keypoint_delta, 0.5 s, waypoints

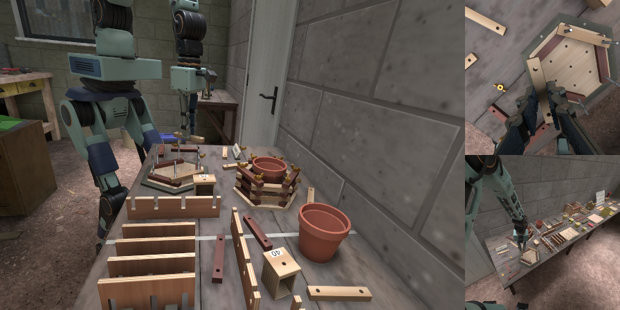R -115 209 669, 0 100 0, -37 0 -93, 16. Base. Camera 334, 3 38 92, 100 -8 0

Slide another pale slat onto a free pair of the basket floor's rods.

R500517500497501493502500506 B500500500
